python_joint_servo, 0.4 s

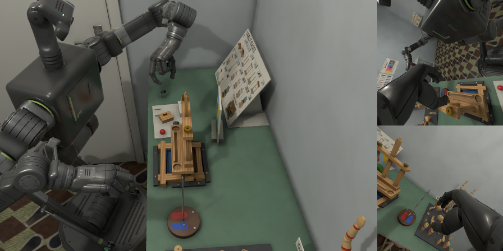R joints 146 104 -113 136 -90 57 -167, 371 -313 311, 38 18 -91, 82 38 42, 46, tips 15 16 124, 24 77 125, 6 77 125, -10 40 66, -21 39 59. L joints 112 56 -79 109 142 -80 -73, 344 134 353, 22 -25 -94, 62 78 -7, 42, tips 15 -18 124, 23 -75 125, 6 -76 125, -10 -40 66, -21 -39 60. Torso joints 275. Base. Camera 680 -717 1021, -20 68 -71, 96 28 0
right.servo_j([2.545, 1.820, -1.978, 2.365, -1.569, 0.996, -2.922])
right.gripper.move(0.046)
right.move_thumb(0.015, 0.016, 0.124)
right.move_index(0.024, 0.077, 0.125)
right.move_middle(0.006, 0.077, 0.125)
right.move_ring(-0.010, 0.040, 0.066)
right.move_little(-0.021, 0.039, 0.059)
left.servo_j([1.949, 0.975, -1.375, 1.905, 2.476, -1.396, -1.272])
left.gripper.move(0.042)
left.move_thumb(0.015, -0.018, 0.124)
left.move_index(0.023, -0.075, 0.125)
left.move_middle(0.006, -0.076, 0.125)
left.move_ring(-0.010, -0.040, 0.066)
left.move_little(-0.021, -0.039, 0.060)
torso.move(0.275)
base.move(0.000, 0.000, 0.000)

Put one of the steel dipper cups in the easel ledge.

right.servo_j([2.546, 1.819, -1.976, 2.366, -1.569, 0.998, -2.920])
left.servo_j([1.771, 1.167, -1.457, 2.045, 2.378, -1.307, -1.562])
